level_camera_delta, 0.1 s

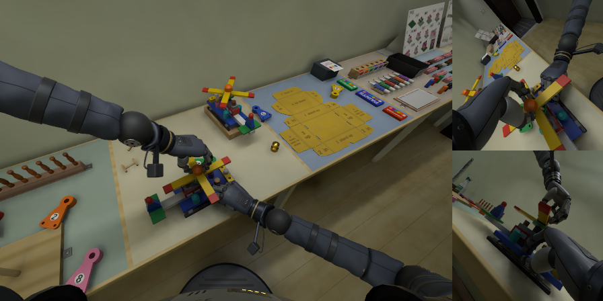R -43 591 268, -66 64 39, -55 -77 32, 6, tips 16 40 123, 23 60 125, 6 62 125, -10 42 60, -21 40 55. L -88 464 300, 1 100 1, -92 1 -39, 25, tips 14 -27 124, 24 -67 125, 6 -67 125, -10 -43 56, -22 -42 51. Base. Head 0 52. Camera 623, 0 78 62, 100 0 0

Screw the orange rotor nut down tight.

R500509501499500498494t500502499i500498499m500495499r500500500l500500500 L500501501500511500485t502485496i499506498m500509497r500500500l500500500 B500500500 E500499
